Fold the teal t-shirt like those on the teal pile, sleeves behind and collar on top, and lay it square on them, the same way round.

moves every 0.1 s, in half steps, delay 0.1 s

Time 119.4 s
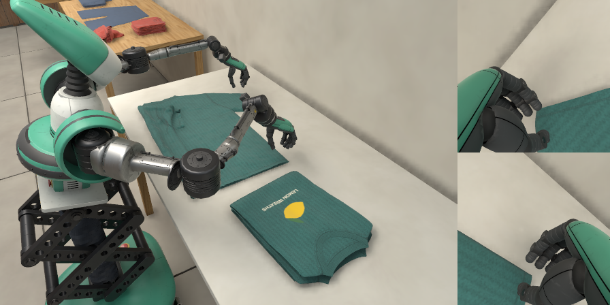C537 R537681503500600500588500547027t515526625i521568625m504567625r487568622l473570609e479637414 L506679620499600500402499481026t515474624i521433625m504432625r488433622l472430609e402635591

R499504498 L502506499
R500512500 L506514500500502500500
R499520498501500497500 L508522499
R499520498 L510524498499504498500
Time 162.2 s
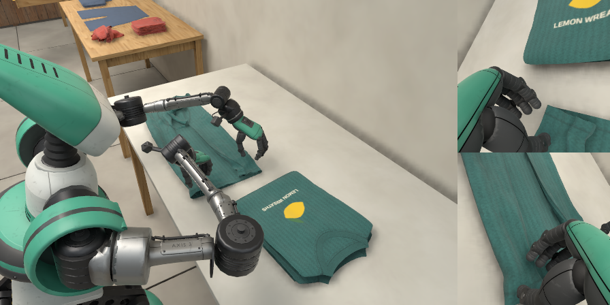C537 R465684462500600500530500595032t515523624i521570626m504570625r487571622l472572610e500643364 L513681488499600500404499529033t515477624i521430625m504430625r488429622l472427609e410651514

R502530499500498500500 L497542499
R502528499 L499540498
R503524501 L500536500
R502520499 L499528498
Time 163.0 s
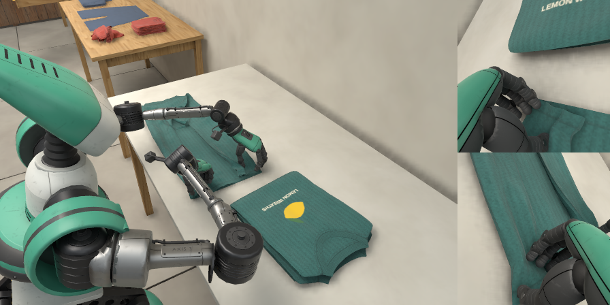C537 R465692462500600500529500596032t515523624i521570626m504570625r487571622l472572610e499647363 L513691487500600500404500529033t515477624i521430625m504430625r488429622l472427609e409655514

hold
Rm500501501
R500500500 L500500500
R500504500 L500502500m499500501
R500506500 L500506500
R500506500 L500506500
R500504500m500501500 L500506500m500499500
R499504498 L500506500
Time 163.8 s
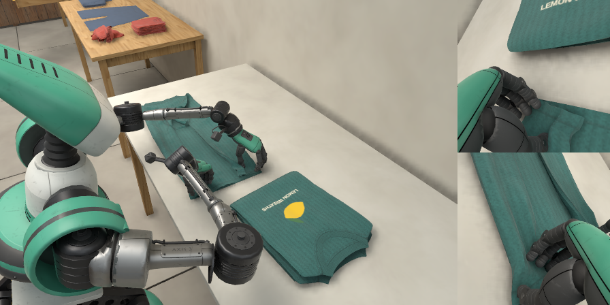C537 R465692462500600500529500596032t515523624i521570626m504570625r487571622l472572610e499647363 L513692487500600500404500529032t515477624i521430625m504431625r488429622l472427609e408655514

R499504498
R500504500
R500506500 Lm500498501
L500506500t500499500
Rm500502501 Li500499501
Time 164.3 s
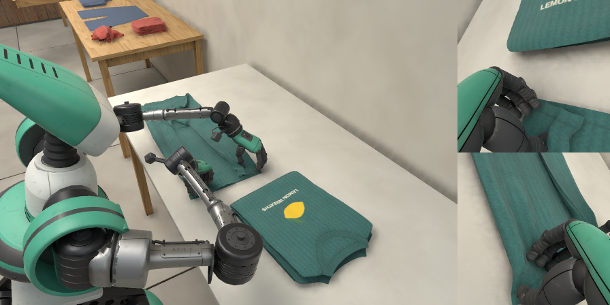C537 R465693462500600500529500596032t515523624i521570626m504570625r487571622l472572610e499648363 L513692487501600500404501529032t515477624i521430625m504430625r488429622l472427609e408656514

Ri500500499 Lm500498501
hold
Lm500497500
Li501499500
hold
Ri500500501 Lt501500500i501498500
Rt500503500m500501501r500496500l500497500
Rt501507499i500498500m500499500r500495500l500496500 L498506501i500498500
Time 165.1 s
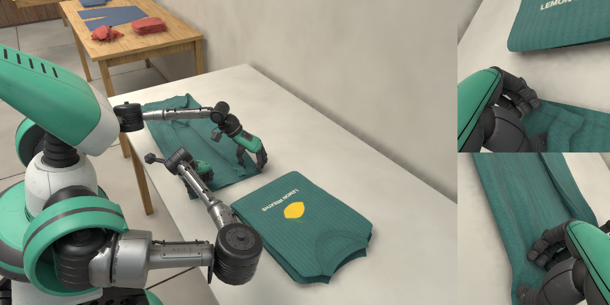C537 R465693462500600500529500596032t515524624i521570625m504570625r487570622l472572610e499648363 L513692487501600500404501529033t515477624i521430625m504429625r488429622l472427609e408656514

R500506500t501516496i500493498m500496499r500495500l500496500 Lt500495500i500505500m500504501r500505500l500505500
R501506502t502525492i499487496m500492498l500497500 L496506502m500504500
R502504504t503529488i499484495m500491498r500498500 L494506502t500495500m500505500r500505500l500505500
R502504506i499488497m500492499r500498500l500497500 L494508502t500495500i500506500m500505500r500505500l500505500
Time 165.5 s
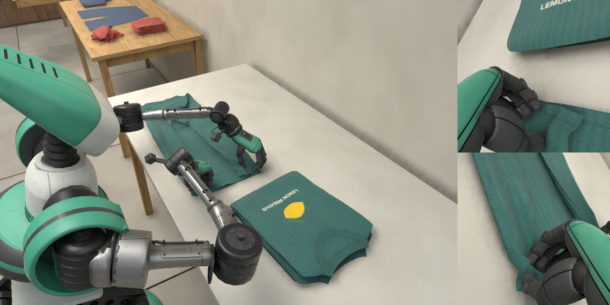C537 R465693463500600500529500596001t516546618i520560623m504563623r487565622l472567610e499648363 L512692488501600500404501529025t515473625i521433625m504433625r488434622l472432609e408656514

R502504506t502514494i500490497m500494499r500496500l500496500 L494508502t500495500r500505500l500505500
R502504506i500488497m500495499r500496500l500496500 L493506503t500495500i500506500m500505500r500505500l500505500
R502504506t502513494i500486496m500495499r500496500l501496500 L493508503t500495500i500506500m500505500r500505500l500504500
R502504506t502514493i499485495m500495499r500496500l501496500 L493508503t500494500i500506500m500505500r500505500l500504500
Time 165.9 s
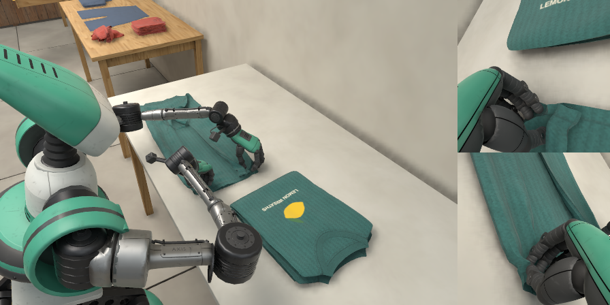C537 R466693464500600500529500596000t516548618i521560624m504558622r487561622l472563610e499648364 L511692488501600500404501529014t515468625i521439626m504439625r488440622l472438609e407656515

R502504506t502515493i499485495m500495499r500496500 L493508503t500494500i500507500m500505500r500505500l500504500
R502506506t502516492m501495499l500497499 L493508503t500494499i500507499m500505500r500505500l500504500
R502506506i500484494 L493508503t500493499i499508499m500505500r500505500l500504500
R502506506t503517492m501494499r500498500l500498500 L493508503i499507499m500505500r500505500l500505500
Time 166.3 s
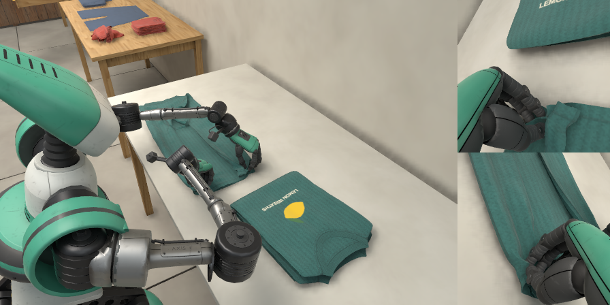C537 R466693465500600500529500596000t516548619i521560624m504556623r487557622l473559609e499648365 L510692488501600500404501529003t515463625i521446626m504445625r488446622l472443609e406656515

R502506506i499484494 Lt500494500i500506499m500505500r500505500l500505500
Rt502518491i498484494m500494498r500498500l500498500 L494508502t500497499i500502499m500506499r500505500l501505500
Rt502519490i498483493r500498500 Lm500506499l501505500
Rm500494498 Lt501490497i499506498m500503498
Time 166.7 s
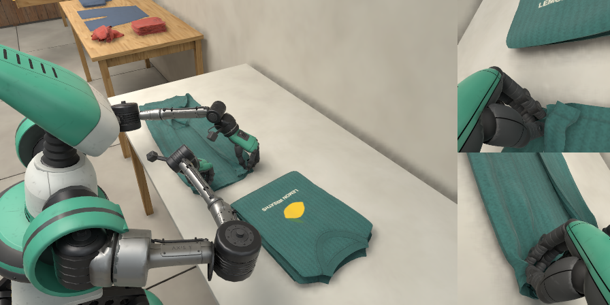C537 R466693465500600500529500596000t516548619i521559625m504556623r487556622l473557609e499648366 L510692488501600500404501529001t515463625i521446626m504448626r487452622l472449609e405656515

Ri499482493l500499500 Lt502477492i499513496m501505497
R503506501m500493498r500499499 Lt504465484i498520492m501508495
R503500501r500498499 L499504503t505461480i498522489m501511494
R504494500t503520489l500499500 L501498502499498503500i497521490
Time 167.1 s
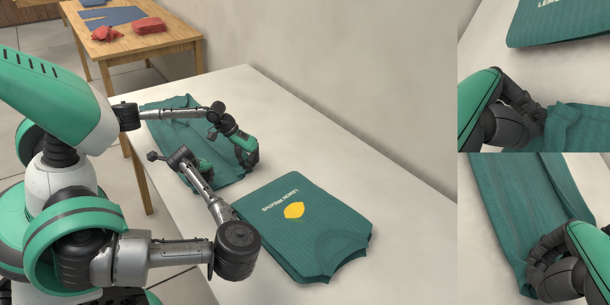C537 R466693466500600500529500596000t516548620i521559625m504555624r487554621l472556609e499648366 L509692488501600500404501529000t515462625i521448626m504447626r488452622l473451609e405656515

R504488500m501493497 L503490503
R504480500500498500500t503521489i498481492l500499500 L503482503499498503500
R504472500r500499500l500499500 L503474503
R506466500500498500500 L505470502501498502500
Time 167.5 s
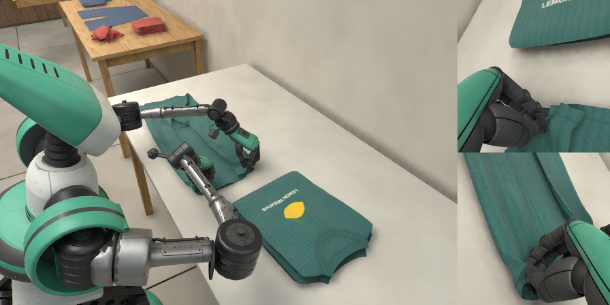C537 R467690466500600500528500596000t515549620i519559625m504555624r487553621l472555609e499647365 L510689489499600500404499528000t515461625i522448626m503447626r488453622l473451609e407655515

R508462499m501492497 L507466501
R510460498499498498500 L508464503500496500500
R511456500499496498500 L509458505
R511454500i501480492l500499500 L509456505500496500500
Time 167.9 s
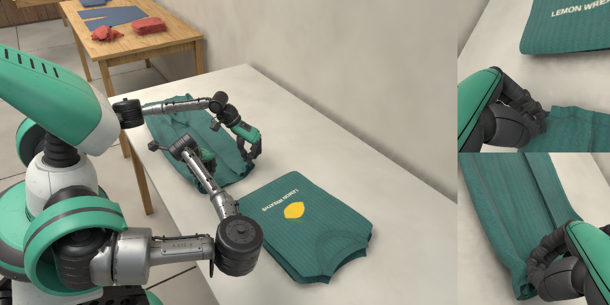C537 R469682465501600500527500596000t515549620i519560625m504556625r487552621l472554609e500643365 L512682490499600500404499526000t515461625i522448626m503447626r488453622l473451609e409652515

R513452499501496497500m501491496r500499500 L510456504502496499500
R514454498503496497500e504472494 L513454505503496497500
R515454500504496494500t503521489 L513454505504496494500
R515456500504496494500i497481492 L512454503505498491500
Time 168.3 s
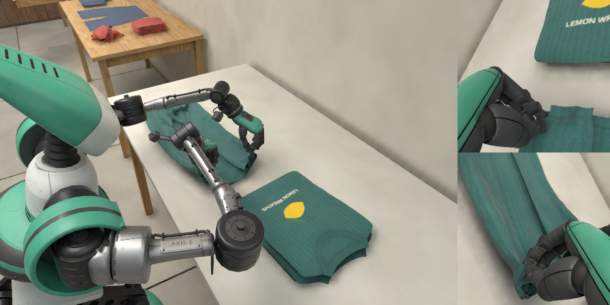C537 R472672465503600501524498597000t516550620i523558625m504556625r487551621l472553609e500638364 L514673491501600501403501524000t515461625i522448626m503447626r488453622l473451609e412649515

R515458500504496494500m500490495 L512458503505498491500
R514462498504498494500t503521488i498480492r500499500l500499500 L512462503504498494500
R513468499504498494500i499479491 L510468504504496494500e504480500
R510474498502498495500m501489495 L508474503
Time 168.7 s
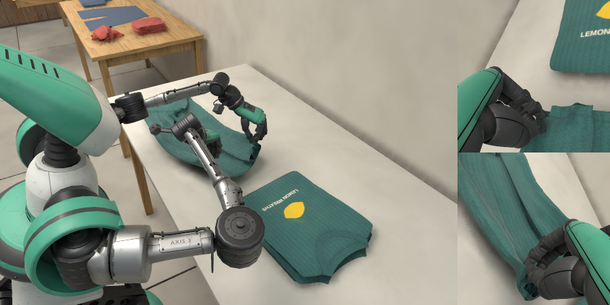C537 R475665466507600504522494597000t515550620i521559626m503556625r487551621l472553609e501635363 L517665492506600504403505522000t515461625i522448626m503447626r488453622l473451609e413645514

R504482500 L503482503503498497500
L500494500
hold
hold
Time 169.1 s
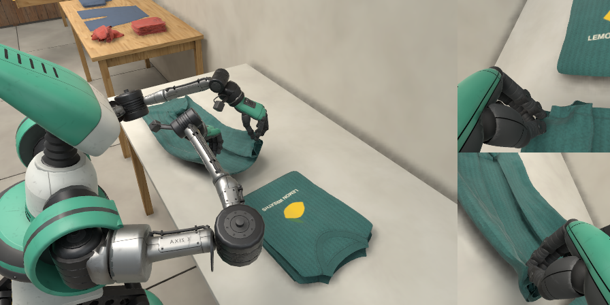C537 R476663466508600505522494597000t513550620i517559626m502556626r487551621l472552609e501634363 L517663492507600505402506521000t515461625i522448626m503447626r488453622l473451609e413644514

R499500498
hold
L499500498
hold
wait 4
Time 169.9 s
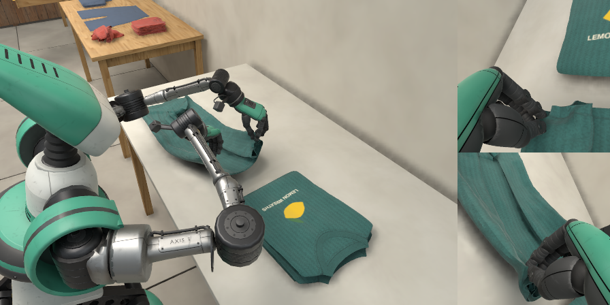C537 R476663465508600505522494597000t513550620i517559626m502556626r487551621l472552609e501634363 L517663492507600505402506521000t515461625i522448626m503447626r488453622l473451609e413644514

R502488499502500499500 L502488499
R506476500503498497500 L504476500501500497500
R510466498 L507462501502498495500
R511460500503498497500 L509458501
R511452500503498497500 L510452502502498495500
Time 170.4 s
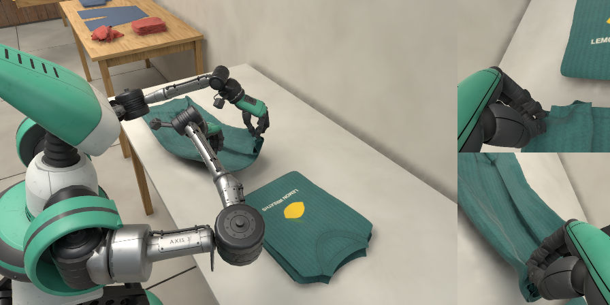C537 R477658465510599506521492598000t513550620i517559626m502556626r487551621l472552609e501632362 L518658492509599506402508521000t515461625i522448626m503447626r488453622l473451609e415642514

R513446499502496495500 L510446502502498495500
R513442499504496494500 L510440502504496494500
R513438499504498494500 L512434502506496493500
R514434496506498493500e498468494 L512432502505498491500
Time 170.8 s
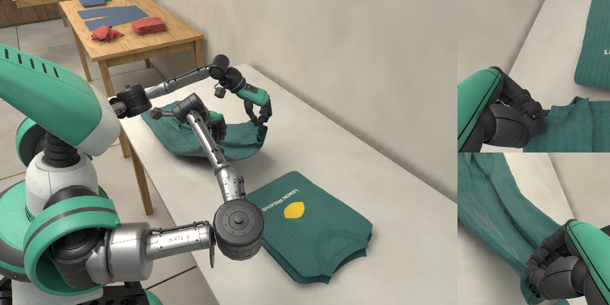C537 R480647466513599509518489598000t513550620i517559626m502556626r487551621l472552609e500627362 L521647493512599508402511519000t515461625i522448626m503447626r488453622l473451609e418637512

R514430496506498493500 L512430503505498491500
R512428497506496493500 L512428502505498491500
R513428499506496493500 L512428502507498491500
R513430499505498491500 L509430501507498491500
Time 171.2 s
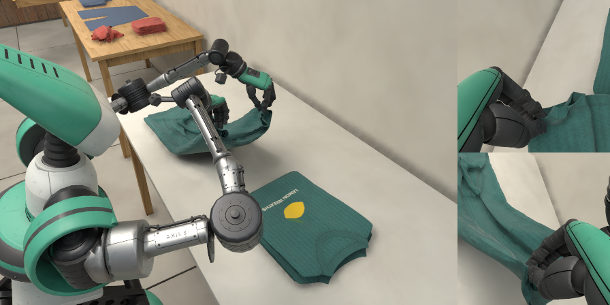C537 R483634465517598513515484598000t513550620i517559626m502556626r487551621l472552609e500621362 L523633493518598512403515518000t515461625i522448626m503447626r488453622l473451609e421631510

R512432497507498491500 L510432502505498491500e509462490
R507436497507498491500 L507436501505498491500
R507440497505498491500 L507440501505498491500
R506444500506500493500e493472499 L506446500506498493500
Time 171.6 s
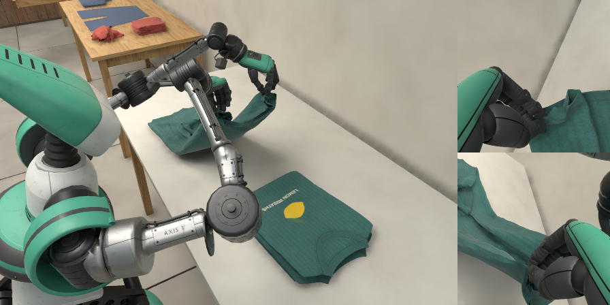C537 R485620465523596517513479597000t513550620i517559626m502556626r487551621l472552609e499616363 L525620494523596516404520518000t515461625i522448626m503447626r488453622l473451609e423624508

R506452500506500493500 L506450500506498493500
R506460498504500494500 L504458498506498493500
R503468497502498495500 L503468501
R502480499 L503482501501500497500
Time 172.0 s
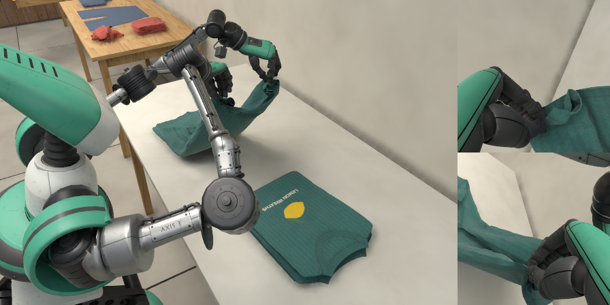C537 R487611465527594520512476596000t513550620i517559626m502556626r487551621l472552609e497612363 L526611494527594520404524517000t515461625i522448626m503447626r488453622l473451609e424619506

R500492500 L500492500
hold
hold
hold
hold
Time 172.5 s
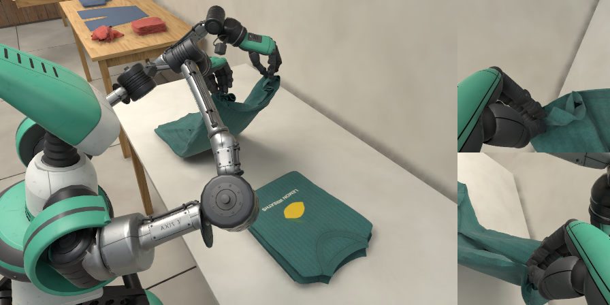C537 R487610465528594521511476596000t513550620i517559626m502556626r487551621l472552609e497612363 L527609494528594520405525517000t515461625i522448626m503447626r488453622l473451609e424619506

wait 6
B501495500
B502485500
B504470501
B506457501
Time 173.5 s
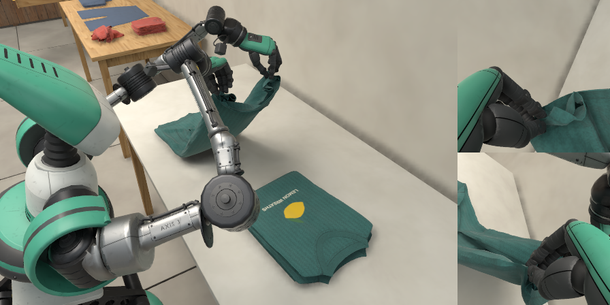C537 R488610464528594520511476596000t513550620i517559626m502556626r487551621l472552609e500612359 L528610493528594519405525517000t515461625i522448626m503447626r488453622l473451609e427619501

B509446501
B510438501
B510434501
B510434501
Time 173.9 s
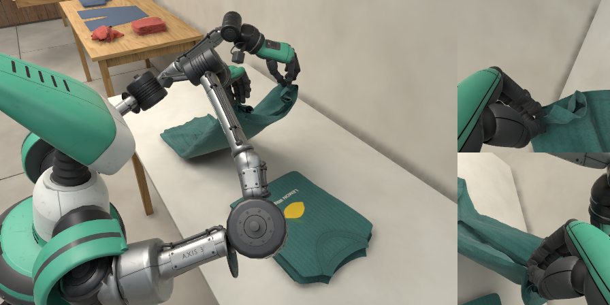C537 R502610445528594521511476596000t513550620i517559626m502556626r487551621l472552609e515612339 L542610474528594520405525517000t515461625i522448626m503447626r488453622l473451609e441619482

B509439501
B508445501
B507455501
B505467501
